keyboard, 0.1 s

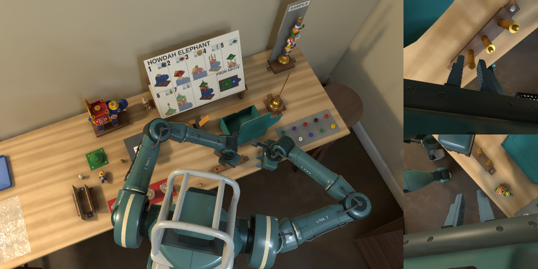R 262 1366 430, -26 97 3, 16 1 99, 24. L 136 1491 466, 1 100 -1, 79 -1 -61, 24. Base. Camera 2325, 2 93 37, 100 -2 0

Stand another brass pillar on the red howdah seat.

L> d1 f7 x18
